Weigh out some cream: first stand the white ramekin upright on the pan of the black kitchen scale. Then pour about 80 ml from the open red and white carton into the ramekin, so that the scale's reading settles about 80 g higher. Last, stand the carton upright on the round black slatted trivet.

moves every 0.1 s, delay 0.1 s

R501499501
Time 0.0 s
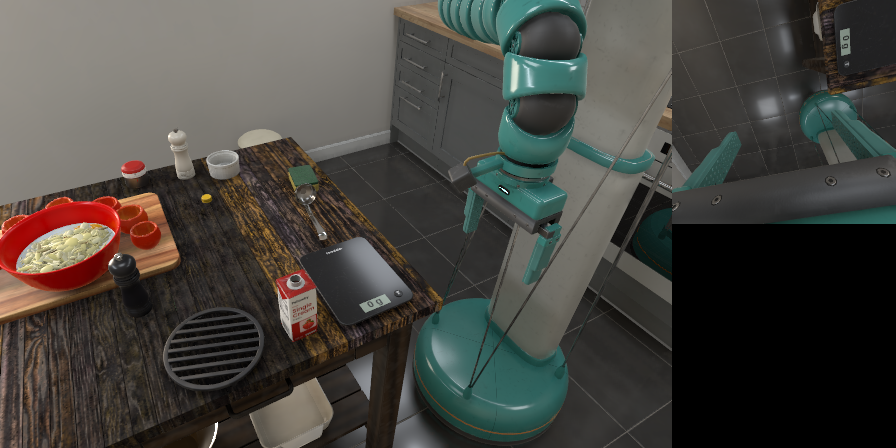C539 R556608371500600500454500589110e558540426

R494501500498501498500
R485503500496501496500
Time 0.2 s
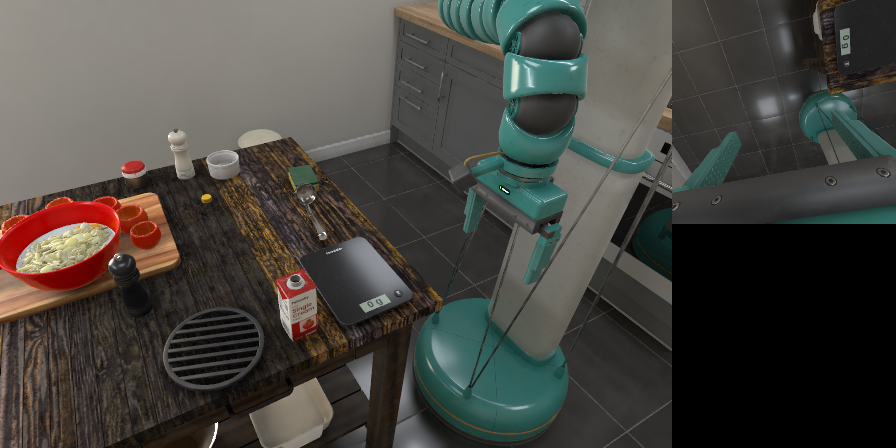C539 R555608371501600499454501589110e557540426

R475506507495502494500
R471508516494502493500
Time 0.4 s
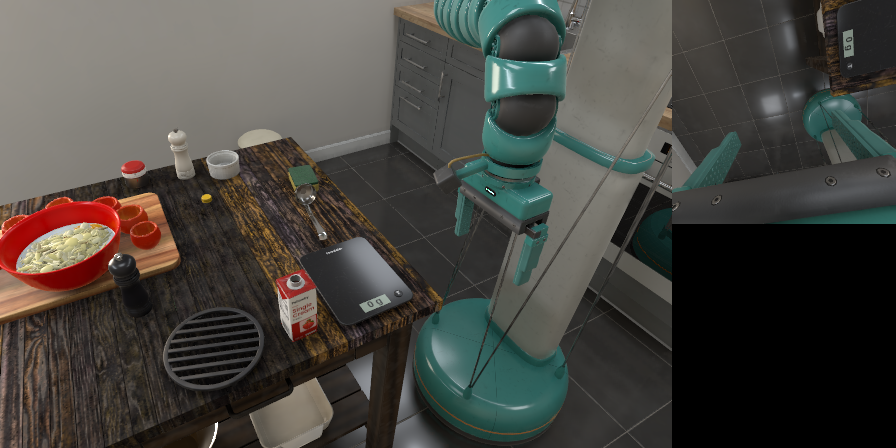C539 R550610372505600496455506589110e551544430

R471508521493503493500e465522534
R474505519493503494500e469517532
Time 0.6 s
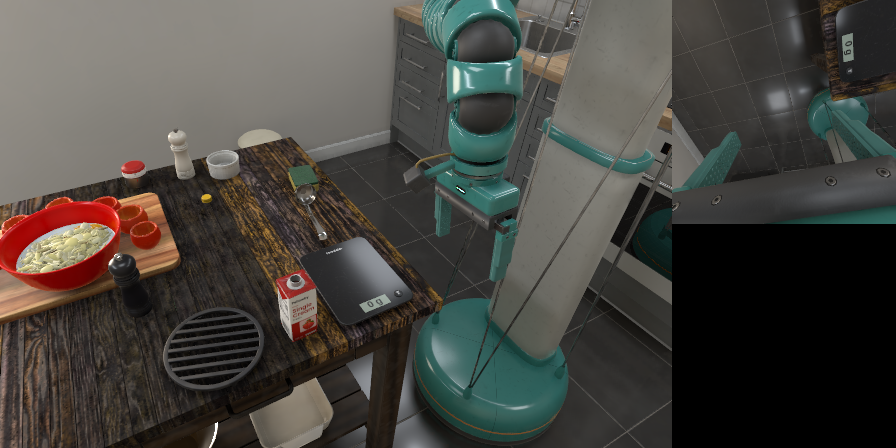C539 R543612376510599490458513590110e543549437

R472506518494503494500
R465509520493504494500
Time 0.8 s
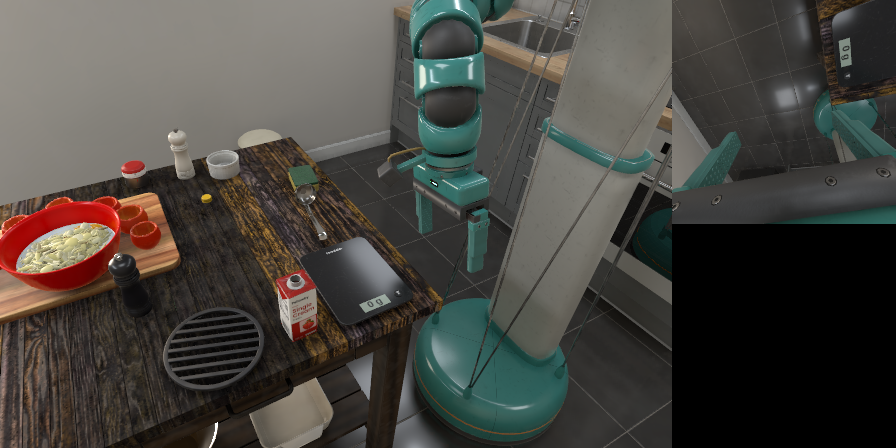C539 R537613380514598485460519590110e537552443

R458510523491505495500
R456509526491505496500
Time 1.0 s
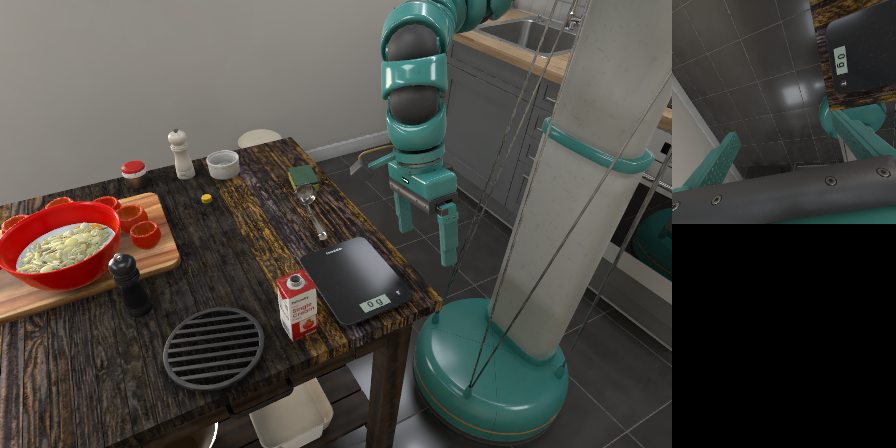C539 R528615385518596478465527590110e531558452

R456509528492505498500
R458510528492506499500
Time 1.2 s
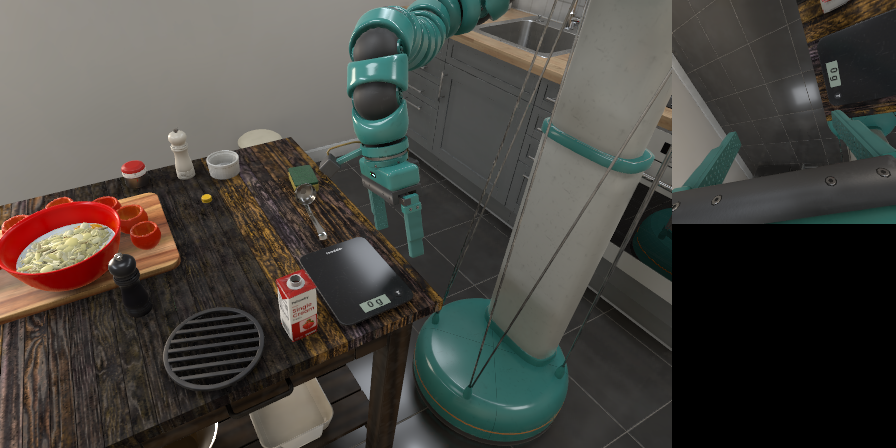C539 R518617391518594472468533589110e526563460

R461509526493505500500
R467508524495504500500e490518524
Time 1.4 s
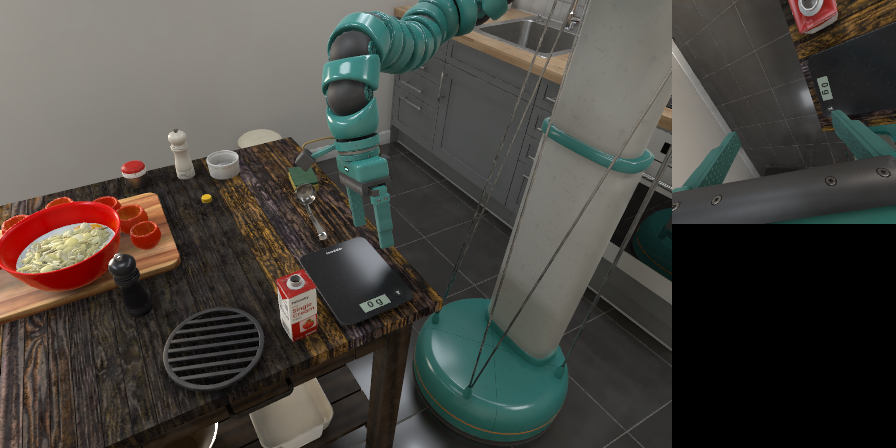C539 R509619396517592466472538588110e523566467

R471507522496504501500e498521516
R470509524496505502500e502525511
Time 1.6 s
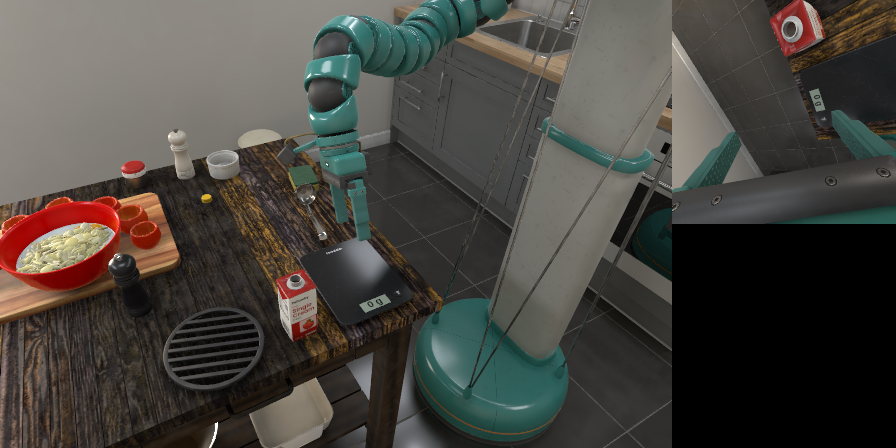C539 R502621401516591462475541588110e522571471

R466510528496505502500e504529507
R463513532496505503500e503531504
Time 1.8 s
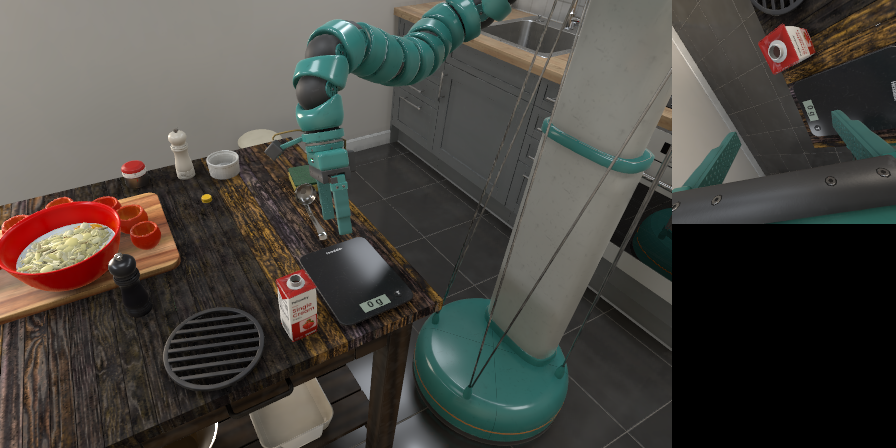C539 R494623407513590458478544587110e523577473

R463514534497505504500e498526508
R465514535498505504500e495520515
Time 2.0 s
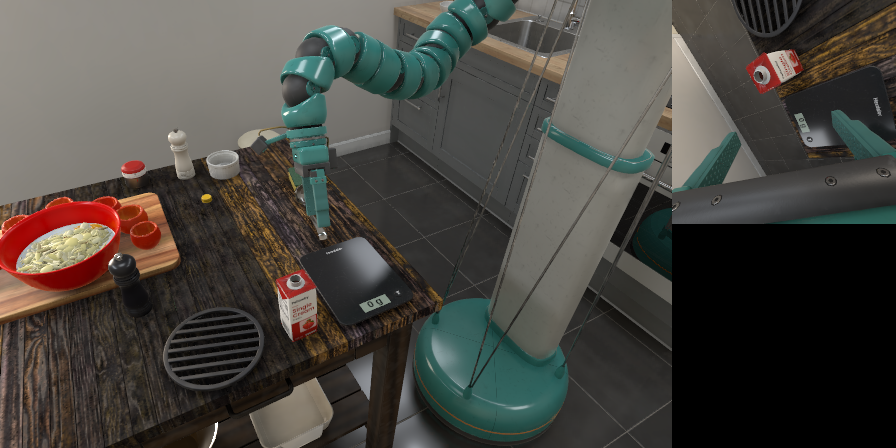C539 R486626415509589455480546586110e523583475

R465514536498505505500e492516519
R464515538498506506500
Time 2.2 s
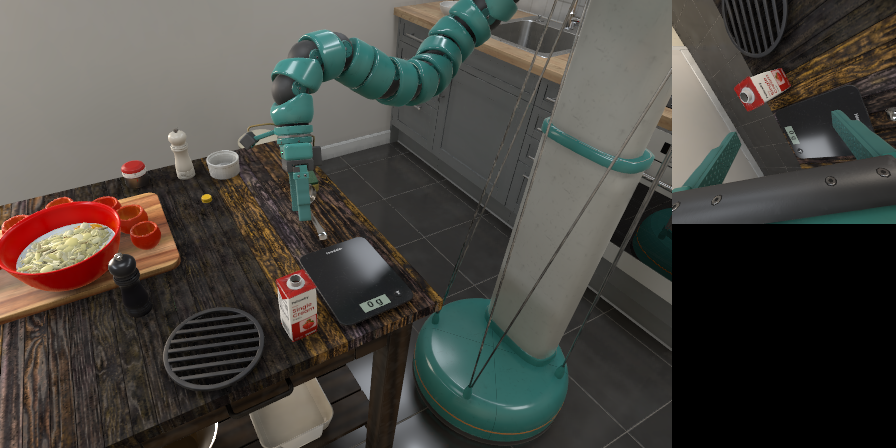C539 R478629423505588453482547586110e521586479

R465514539499506506500
R467515540500505506500e491512523
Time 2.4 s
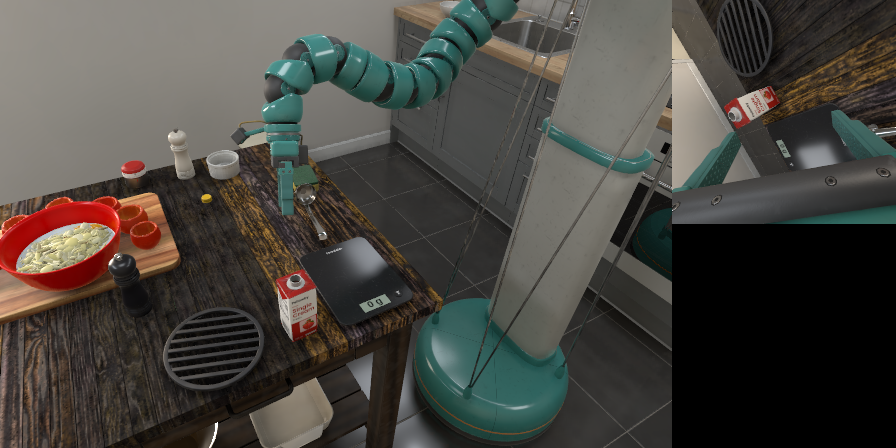C539 R470632432499588452484548586110e520590483

R468516541500504507500e490513523
R469516542500504507500e492513524
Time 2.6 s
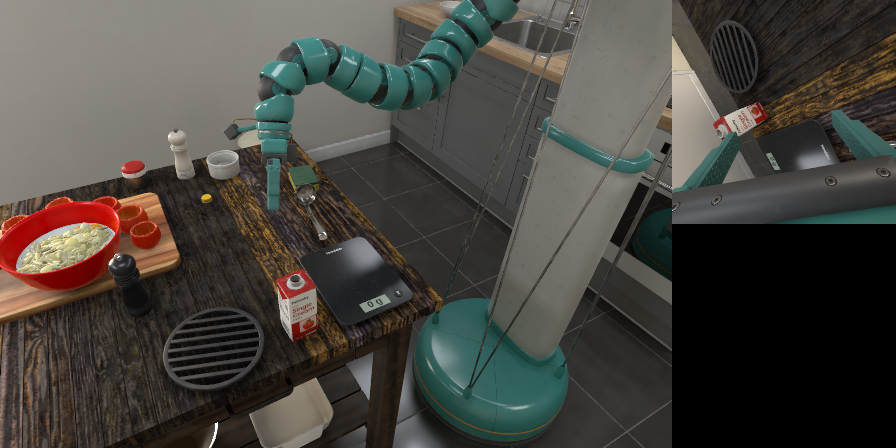C539 R463636441493587452484547587110e518593489

R469515542501505508500
R470515544502505508500
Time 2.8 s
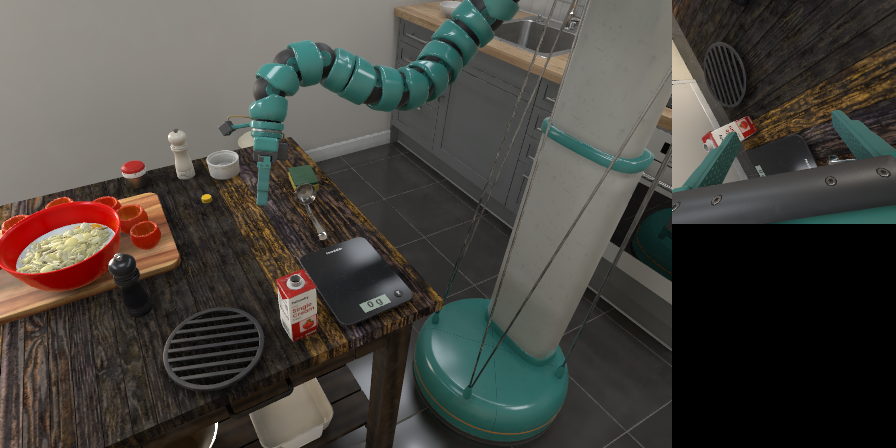C539 R456640450487587452485546588110e516595493

R471515545503504508500
R472514546504504508500
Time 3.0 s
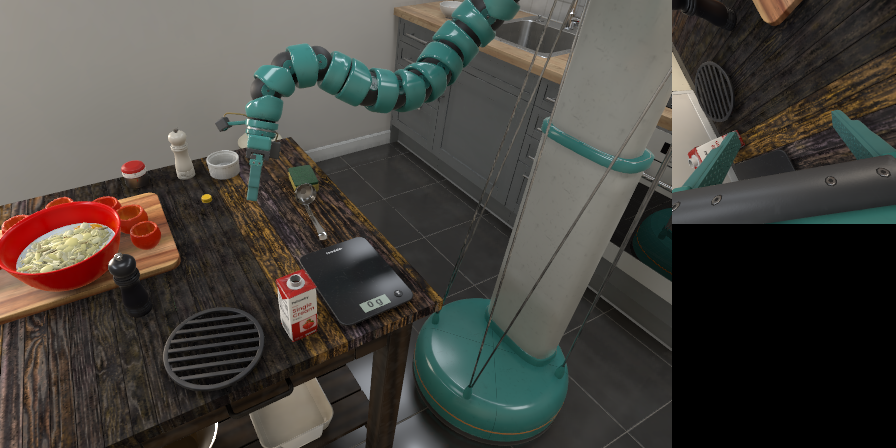C539 R449643460481587455485543589110e515599499

R473514547504504508500
R475514548504503508500
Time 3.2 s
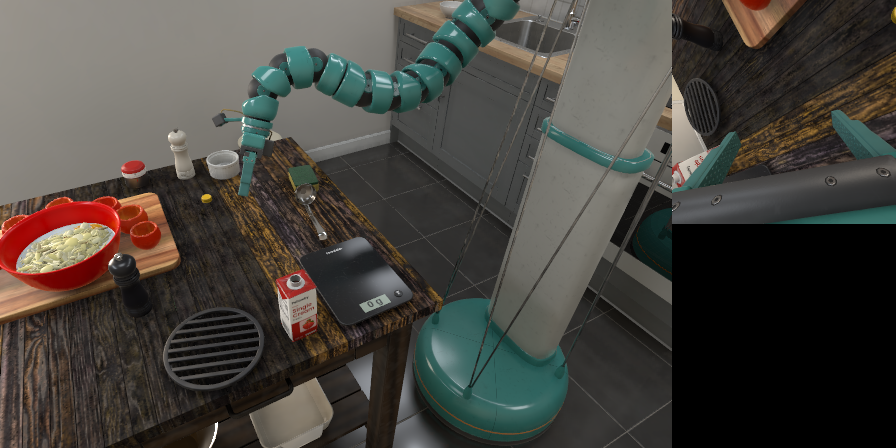C539 R443647470475587458485540591110e513601504

R476514548505503509500
R476513549506503509500
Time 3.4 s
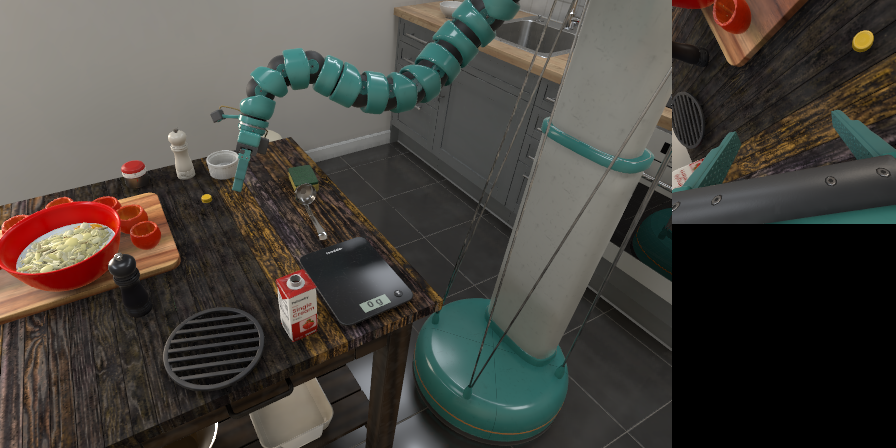C539 R437650481468587461484536592110e512604509

R477512549507502508500
R478511551507502509500
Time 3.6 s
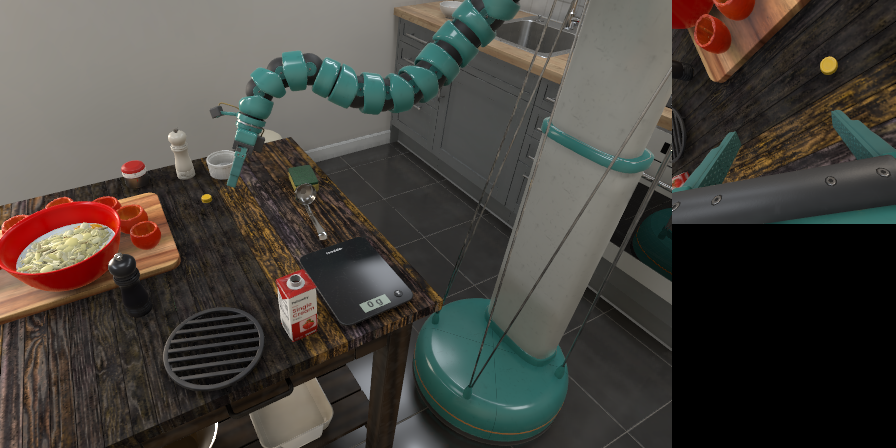C539 R432653491463586466484530594110e510606515

R479509551508502509500
R481508551509502509500
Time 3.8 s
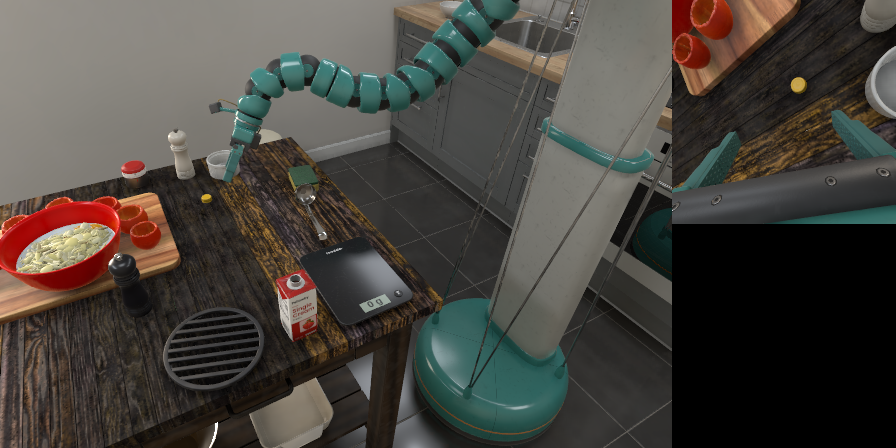C539 R427655503457586471483524596110e510609520

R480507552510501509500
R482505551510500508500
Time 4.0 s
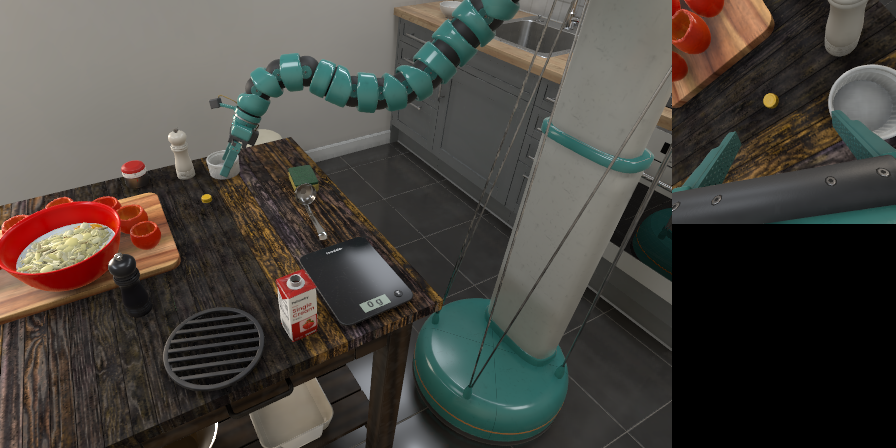C539 R422657514451584478483516597110e509610525

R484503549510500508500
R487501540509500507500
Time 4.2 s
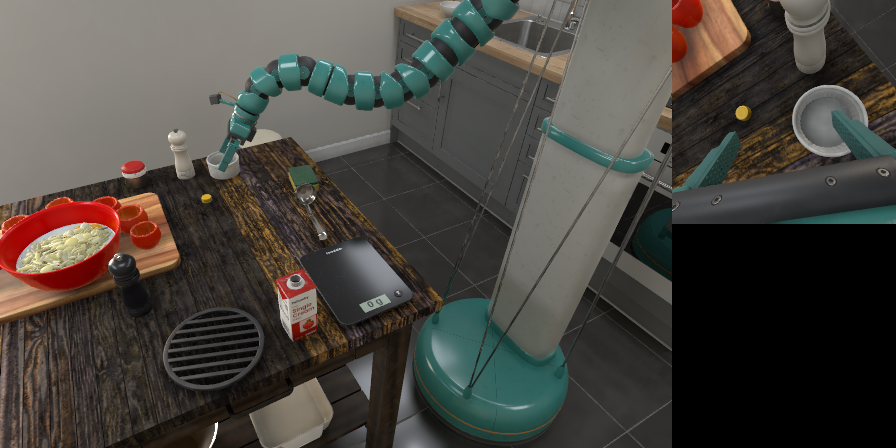C539 R418658525446583484482508598110e508611531

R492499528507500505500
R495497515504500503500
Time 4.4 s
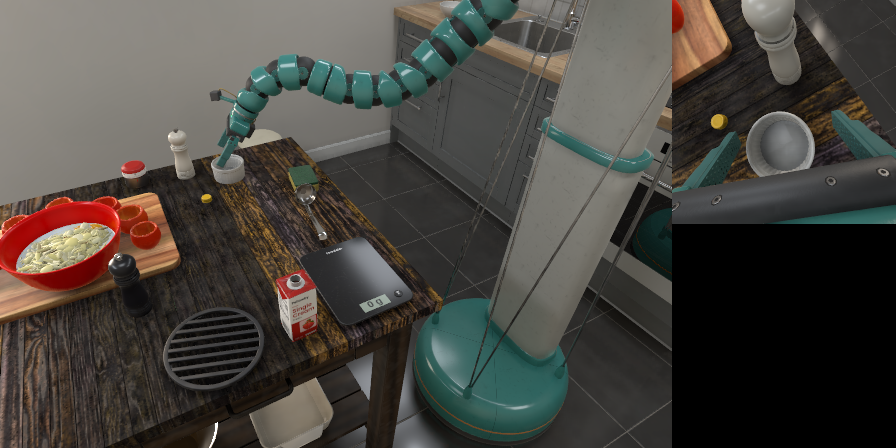C539 R416658531444582488481502598110e508612533

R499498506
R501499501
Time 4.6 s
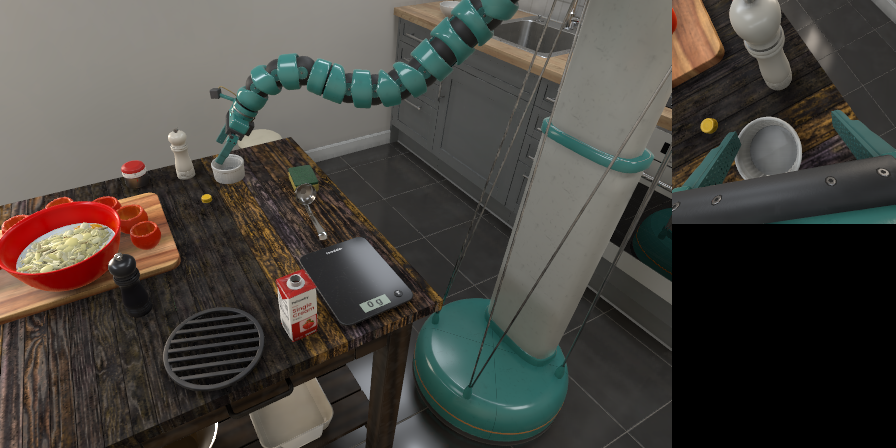C539 R415658533443581489481500598110e507612534

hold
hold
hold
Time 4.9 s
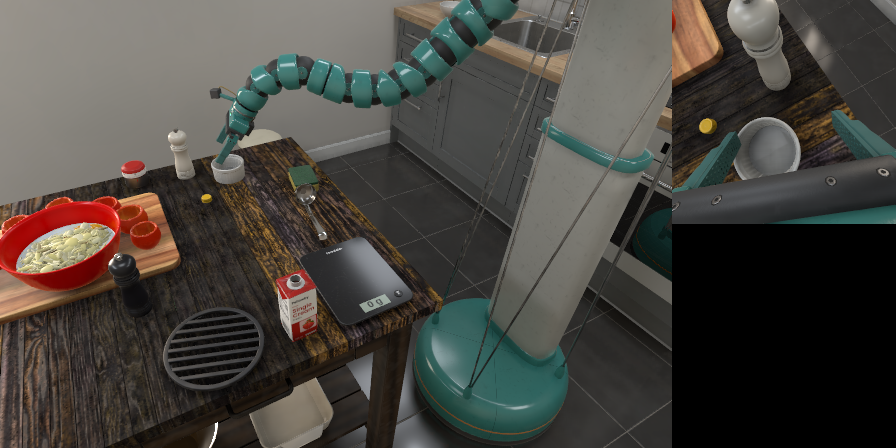C539 R415658533443581489481500598110e507612534

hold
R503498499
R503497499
